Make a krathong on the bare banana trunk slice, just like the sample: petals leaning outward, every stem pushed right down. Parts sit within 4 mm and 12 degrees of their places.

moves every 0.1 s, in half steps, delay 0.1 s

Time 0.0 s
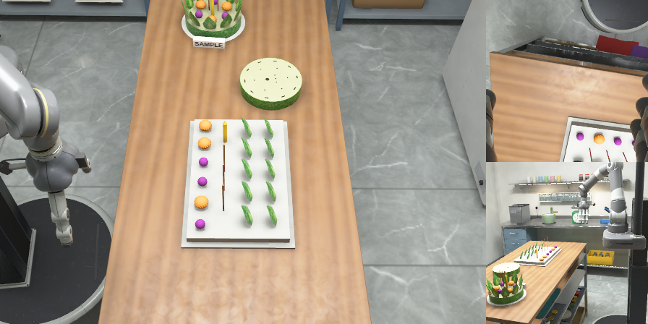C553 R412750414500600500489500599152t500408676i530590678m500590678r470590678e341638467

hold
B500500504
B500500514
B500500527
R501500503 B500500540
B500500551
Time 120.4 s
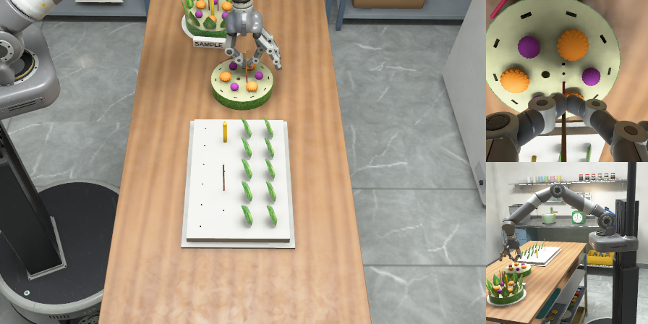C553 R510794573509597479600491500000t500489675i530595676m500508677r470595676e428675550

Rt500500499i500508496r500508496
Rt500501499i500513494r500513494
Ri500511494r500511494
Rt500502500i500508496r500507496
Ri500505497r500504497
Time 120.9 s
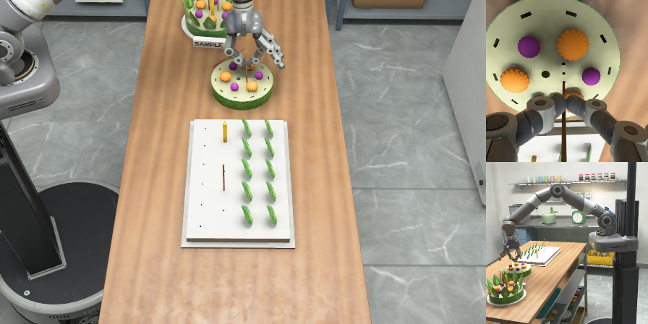C553 R510794573509597479600491500000t500487675i530607670m500508677r470607670e428675550

Rr500503498
hold
Ri500501499
Rt500502499m500497499r500501499
hold
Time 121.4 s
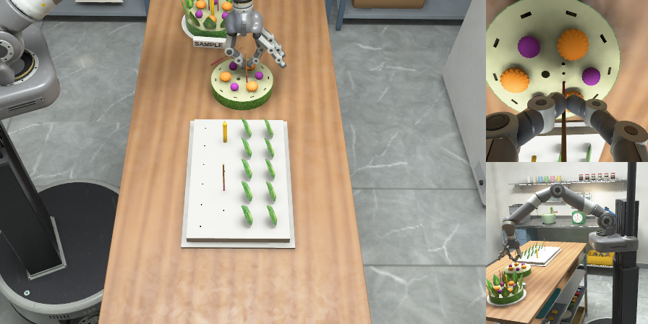C553 R510794573509597479600491500000t500488675i530609668m500508677r470609669e428675550

hold
hold
hold
hold
hold
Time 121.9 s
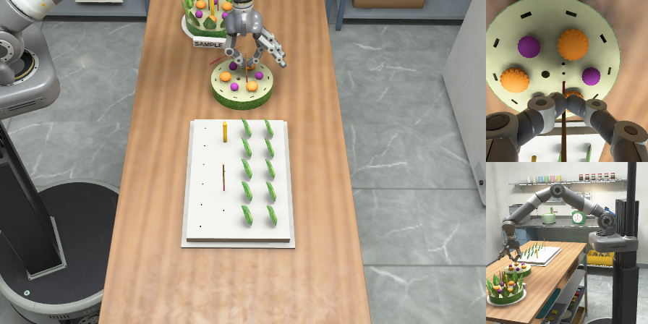C553 R510794573509597479600491500000t500488675i530610668m500508677r470610668e428675550

hold
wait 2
Rt500502500m500498499
Rt500494503i500502499m500507503r500502499
Rt500469509i500507495m500533508r500507496
Rt500441507i500511492m500549508r500511492
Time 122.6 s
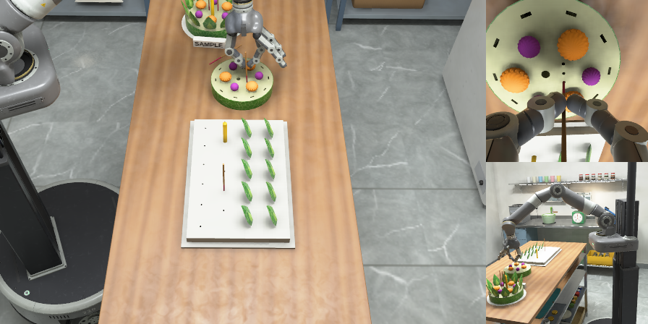C553 R510794573509597479600491500013t500481679i530612667m500518681r470613666e428675550

Rt500432500i500512491m500571498r500511491
Rt500449494i500509493r500506495
Rt500468491m500533492
Rt500484494r500505496
Rt500492497m500505498
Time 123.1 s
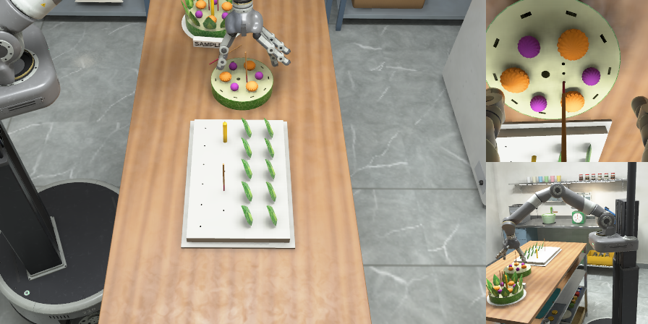C553 R510794573509597479600491500152t500412678i530625657m500589679r470623659e428675550

R500498500t500499498m500499499
R499490502500498500500t500509499m500489500
R497482503500492500500
R493476506502482501500t500511499m500490499
R490474508504472502500t500508499m500490499
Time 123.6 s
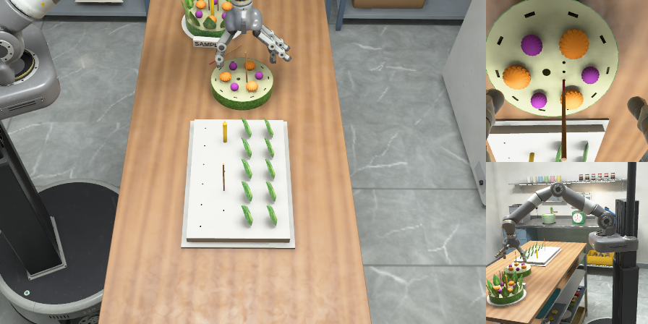C553 R509791574510598480599491507135t500420676i530625657m500578679r470624657e426672549

R489478510506466501500t500507500m500489500
R488482512506464501500t500506500m500488500
R489486510505464502500t500506500m500488500
R489490510505464502500t500507500m500488500e498486466
R489492510507464503500t500508500m500488500e498488466
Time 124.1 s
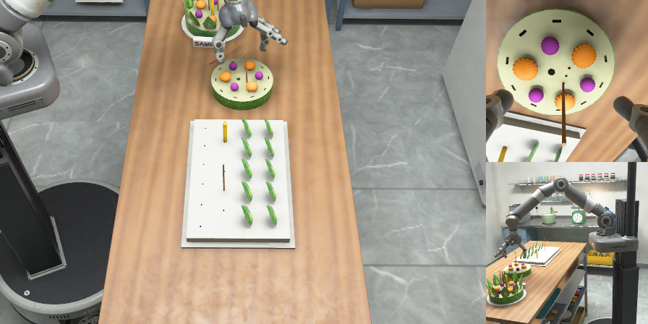C553 R506786577514598489591491540107t500429676i530625657m500560678r470624657e423666542

R489492510507464503500t500508499m500488500e499490473
R488494512505464504500t500509499m500488497e500494476
R490494513505464504500t500509499m500488491
R491496511505464504500t500509500m500487485
R491494511505464504500t500510500m500488485
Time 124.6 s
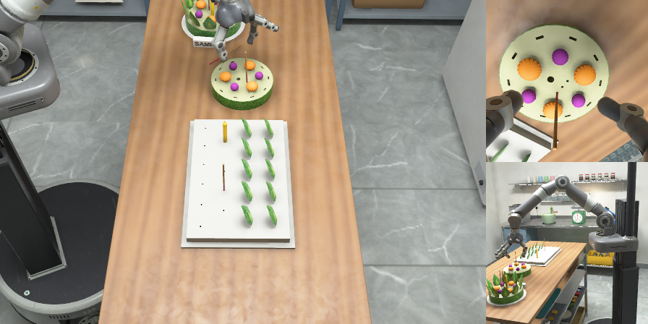C553 R503784580512599499572492569075t500441676i530625657m500539669r470624657e423664535

R489496510505464504500t500510501m500489491
R488498512504466506500t500512494m500490496
R490498513504466506500t500512489m500489499
R491498511504464506500t500512485m500495500
R489500510502464505500t500512487m500495500
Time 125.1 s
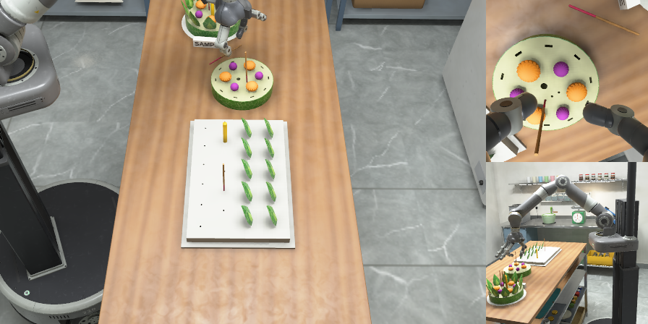C553 R500784584507600506544492589041t500459666i530625657m500524660r470624657e425666530

R491502511502464505500t500510492m500497500
R489502515502464505500t500507496m500497500
R490500513502464505500t500505499
R490500513501464507500t500505500
R491502511501464507500t500507501
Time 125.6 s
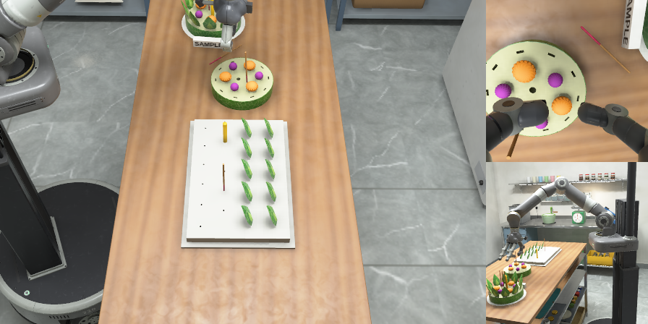C553 R497784587499600508511492599026t500471657i530625657m500521660r470624657e428669528

R490504513499464506500
R490504513499464506500t500501500
R489504515499464506500t500500499i500499501m500496498r500499501
R490504513499466506500t500501500i500499500m500499500r500500499
R490506513498466505500t500502499m500498499r500499500
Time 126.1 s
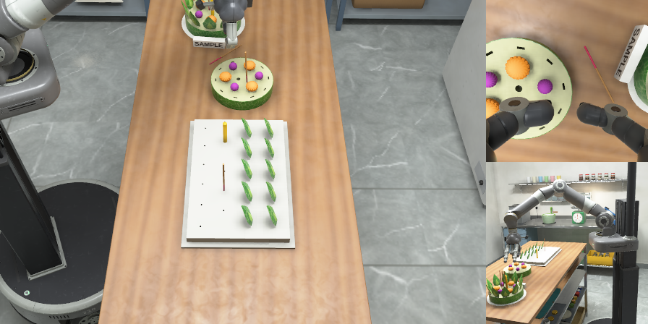C553 R493785591490599506477492597020t500475658i530624658m500519659r470624658e431674529

R489504515498464505500t500502500i500501499m500502501r500501499
R489506515498464505500t500502500i500503497
R489506515498464505500i500503497
R490508513498464505500i500505496
R490510513496464505500
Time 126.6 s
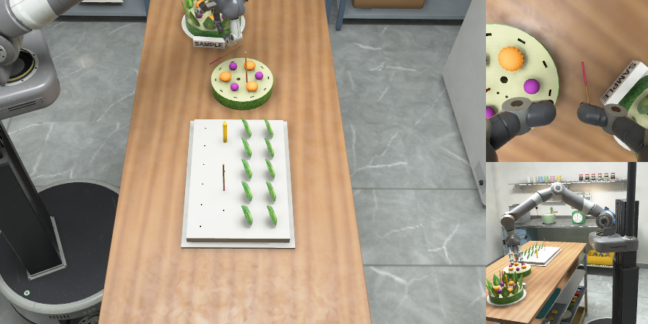C553 R490786594484599500445492583020t500477658i530620661m500520660r470625657e434678534

R489510515496464505500i500505496e509520519
R489512515496464505500i500504497
R487514514496464505500i500502498
R489514515495464502500
R489516515495464502500
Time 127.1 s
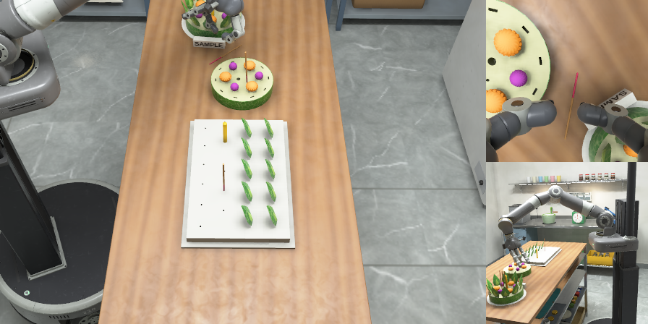C553 R487790598482598490420492559019t500477658i530624658m500520660r470625657e436683541

R489518515495466502500
R488522512495466502500
R488528512495464502500
R489536515495466502500
R490542513495470502500
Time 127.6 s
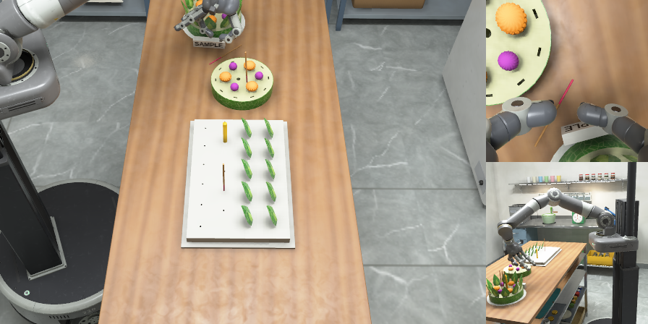C553 R484797602485597479405492529019t500477658i530623659m500520660r470625657e436688548

R492540507496480500500
R497530503498492499500
R499516502
R500504500
hold
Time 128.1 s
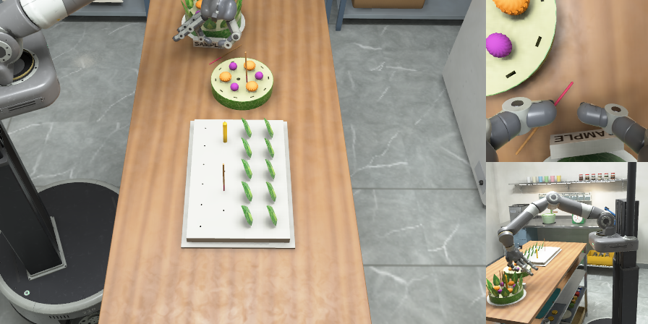C553 R483804603487596476402492521019t500477658i530623659m500520660r470625657e437692551

hold
R500508500503500497500t500498500m500502500
R502516501509500495500
R502524501519500493500
R503528503526500492500e514494440
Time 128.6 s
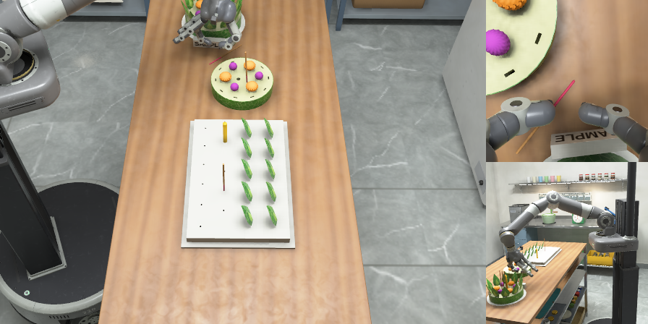C553 R484807603490598483402494520023t500476658i530623659m500522660r470625657e438690547

R501532503520500494500e514506454
R499538502511500496500
R498542504
R500538500
R501530498
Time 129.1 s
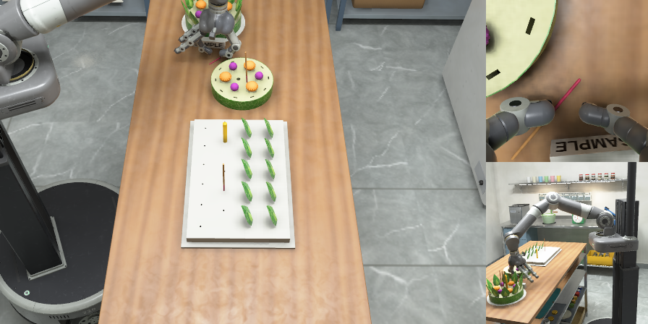C553 R484817604493599492402495520023t500475658i530623659m500522660r470625657e440694542

R501524498
R500516500
R500510500
hold
R500502500
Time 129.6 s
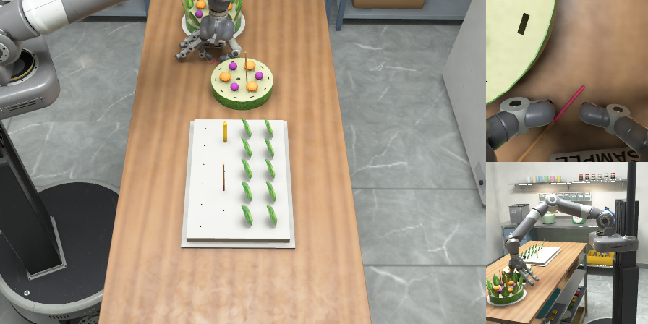C553 R484821604494600492402495520023t500476658i530623659m500522660r470625657e441697542

Rt500505500i500502498m500496500
Rm500495500
Rm500495500
Rt500503501m500495500
Rt500503501m500495500
Rm500495500
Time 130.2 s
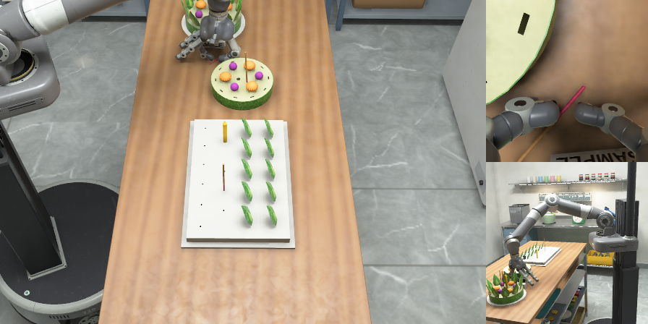C553 R484821604494600492402495520012t500481658i530622659m500516660r470625657e441697542

Rt500504500m500495500
Rt500504500m500495500
Rt500504500m500495500
Rt500504500m500495500
Rt500504500m500497500
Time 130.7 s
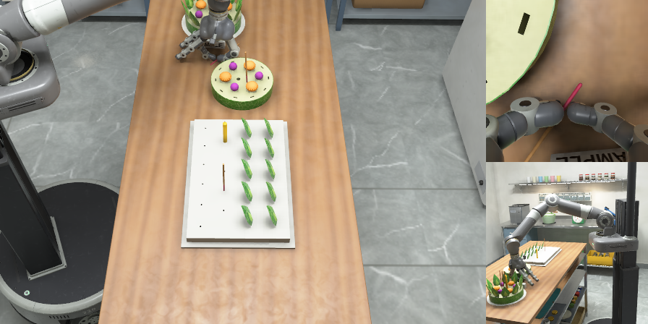C553 R484821604494600492402495520000t500485658i530622659m500509660r470625657e441697542

Rt500504500
Rt500500499m500498499
Rt500501499i500501499m500495497r500496503
R500500500t500502498i500496503m500494496r500493506
R500494500i500493505r500493506
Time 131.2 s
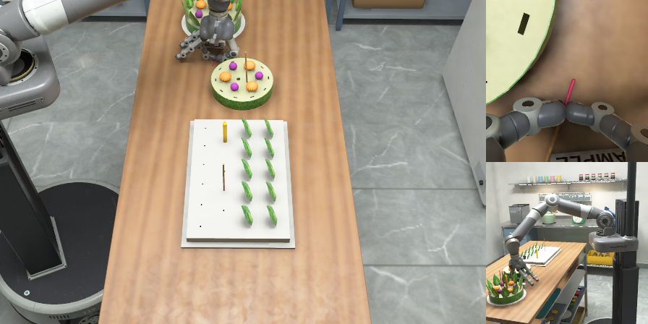C553 R484821604494600492402495520000t500487658i530621660m500508661r470623659e441697542

R500488500i500494505r500492506
R500486500i500497502r500492506
R500486500m500495497r500492506
R500484500i500499500r500492505
R500482500i500496502r500492505
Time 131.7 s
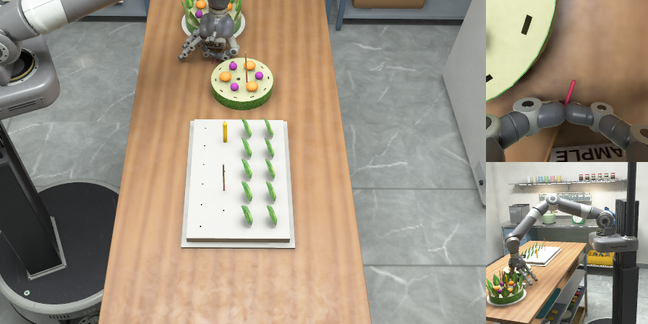C553 R484818604494600493402495520000t500487657i530612668m500507660r470611668e440694542

R500480500i500494504r500494504
R498480499i500493504r500494503
R498484499
R500486500
Ri500496502r500498501
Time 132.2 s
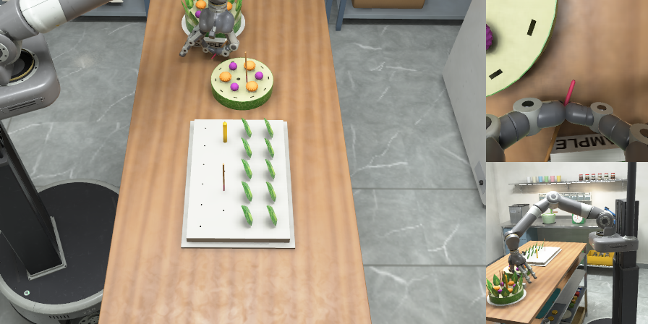C553 R484813604494600492402495520000t500487657i530603672m500507660r470601673e439691541

hold
hold
R500490500
R498478499500502500500
R493472497500506500500
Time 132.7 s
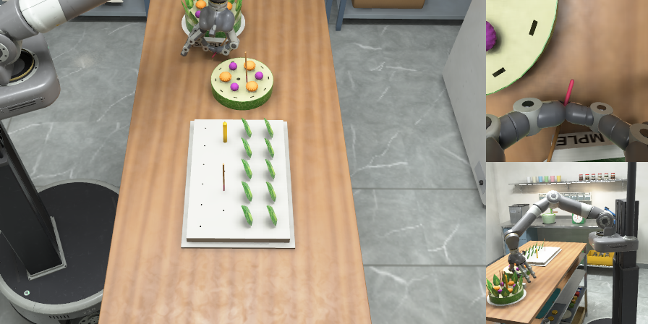C553 R484811604494600493402495520000t500487657i530600674m500507660r470600674e439690541

R485474493502512501500
R471478487504528502500
R451486478503544503500e489466462
R434496470504558502500
R423504465506566501500
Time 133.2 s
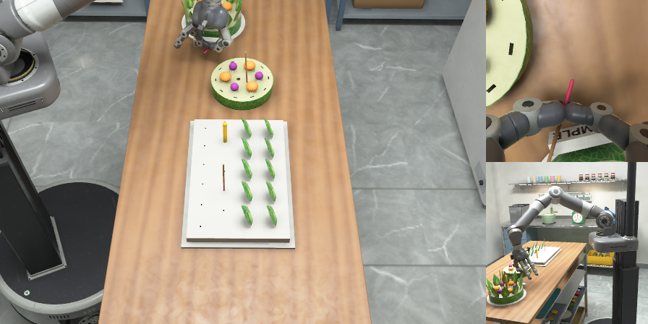C553 R475806600491600497411494545000t500487657i530600674m500507660r470600674e435680533

R418508463508570501500
R417512465508570501500
R424516468506564501500
R433518470504558500500
R443518476504550500500
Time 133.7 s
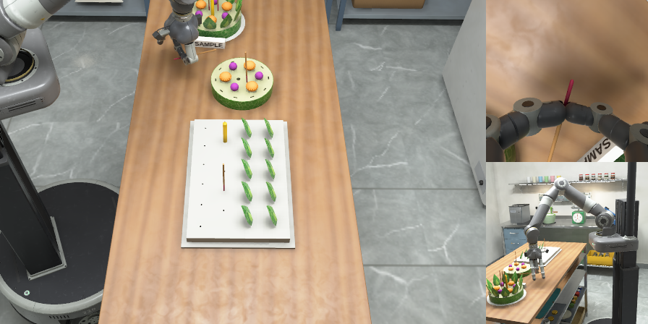C553 R454809591494599508456490589000t500487657i530600674m500507660r470600674e426666527

R452520480504542500500
R464524484503532499500
R474528488501522498500
R485532493500512500500
R495532498
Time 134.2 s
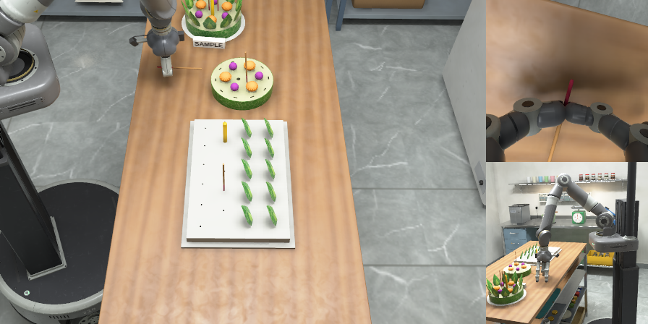C553 R443816587499599512486488598000t500487657i530600674m500507660r470600674e423663532

R500524500
R502514501t500502499m500497499
R500506500t500501500m500499500
Rt500499500m500501500
Rt500497500m500502500
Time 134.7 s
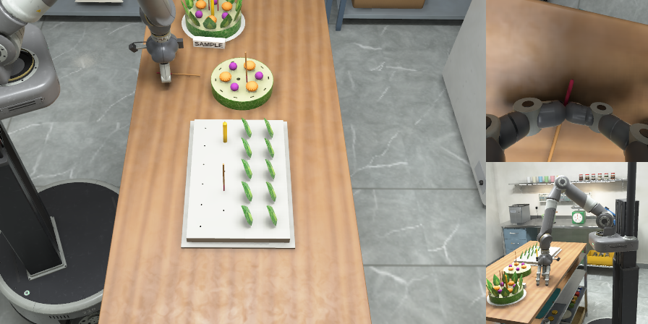C553 R443821587498599512487488598000t500487658i530600674m500507660r470600674e425666534

Rt500496500i500502499m500505500r500502499
Rt500492500i500513492m500511500r500513492
Rt500495500i500516490r500518489
Ri500516489r500518488
Ri500513490r500512491
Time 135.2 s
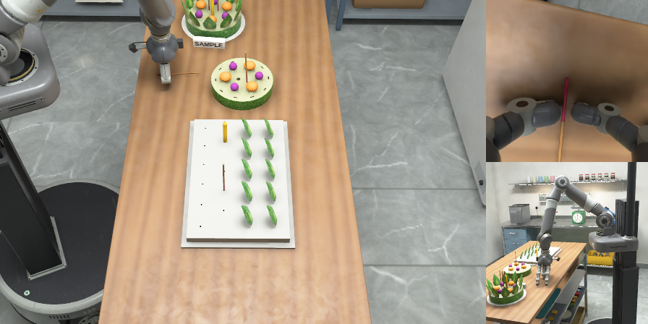C553 R443821587498599512487488598013t500480658i530613666m500517660r470614666e425666534

Ri500509493r500508494
Rr500505496
Ri500503498
Rr500501499
hold
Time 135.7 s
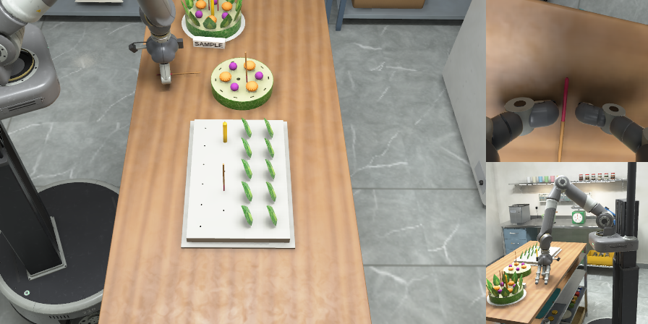C553 R443821587498599512487488598015t500480657i530625657m500518660r470625657e425666534

hold
R500490500r500502498
R500478500500502500500i500502498
R502464501500514500500
R504452500501530498500
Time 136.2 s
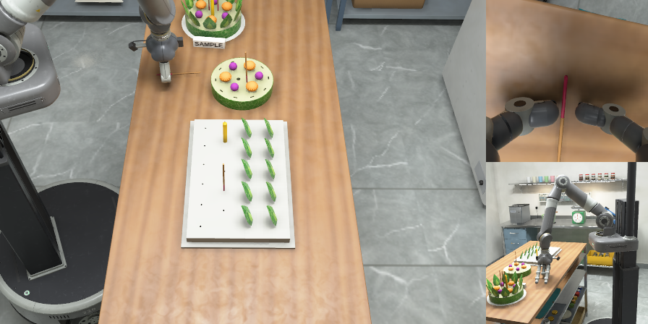C553 R443817587499599512489488599015t500480657i530623658m500518660r470622659e422662533

R509456500499548497500
R511466500499564497500
R514476504498570499500
R514480502496570498500
R514484502496570498500
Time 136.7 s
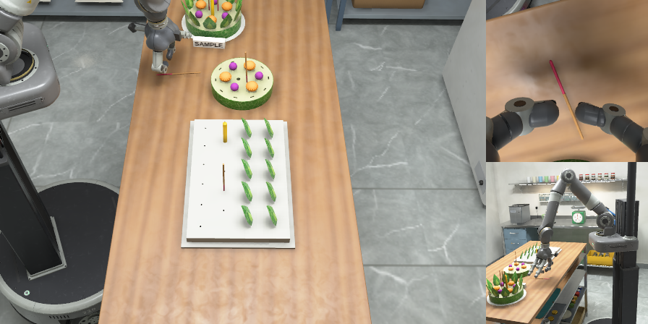C553 R446808587507599510541489590015t500480657i530623659m500519660r470622659e410654541

R514486504497572497500
R513488501496570498500e472494542
R514488502496570498500e479498537
R515490500496570498500
R514494502496570500500
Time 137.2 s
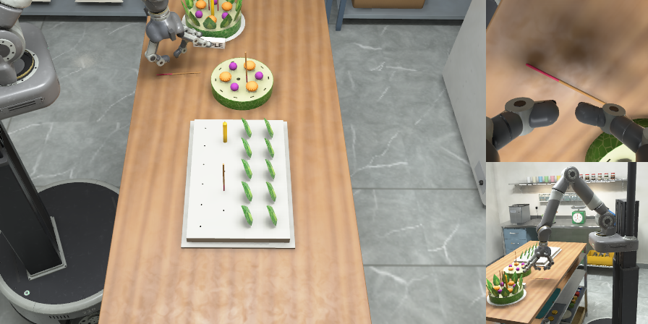C553 R450804587512599500589490544015t500480657i530623659m500519660r470622659e403652552

R514496502496570500500
R515494500496570500500
R515494500496570500500
R517496501497570501500
R516500503497570503500
